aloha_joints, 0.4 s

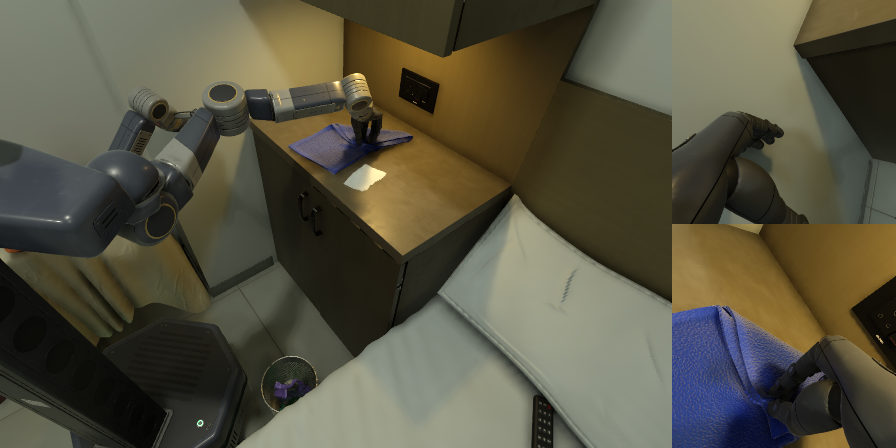R joints 18 100 99 46 -71 -67 -58, 613 -569 832, 5 -1 -100, 98 -21 5, 0, tips 16 36 125, 22 51 126, 9 52 126, -13 47 121, -27 49 109. L joints -38 53 -1 81 -22 -103 28, 530 -74 799, 0 0 -100, -100 0 0, 96, tips 15 12 123, 21 -106 124, 4 -106 125, -13 -107 122, -28 -104 102. Torso joints 357. Camera -321 -631 1417, 69 10 -72, 14 -99 0
[-0.663, 0.929, -0.022, 1.422, -0.384, -1.800, 0.489, 1.00, 0.015, 0.012, 0.123, 0.021, -0.106, 0.124, 0.004, -0.106, 0.125, -0.013, -0.107, 0.122, -0.028, -0.104, 0.102, 0.311, 1.753, 1.729, 0.800, -1.234, -1.168, -1.006, 0.00, 0.016, 0.036, 0.125, 0.022, 0.051, 0.126, 0.009, 0.052, 0.126, -0.013, 0.047, 0.121, -0.027, 0.049, 0.109, 0.357]

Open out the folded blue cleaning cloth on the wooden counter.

[-0.663, 0.929, -0.022, 1.423, -0.384, -1.801, 0.489, 1.00, 0.015, 0.012, 0.123, 0.021, -0.106, 0.124, 0.004, -0.106, 0.125, -0.013, -0.107, 0.122, -0.028, -0.105, 0.102, 0.377, 1.784, 1.676, 0.623, -1.265, -1.199, -0.862, 0.00, 0.020, 0.076, 0.105, 0.018, 0.027, 0.114, 0.005, 0.040, 0.120, -0.013, 0.047, 0.121, -0.028, 0.049, 0.109, 0.357]
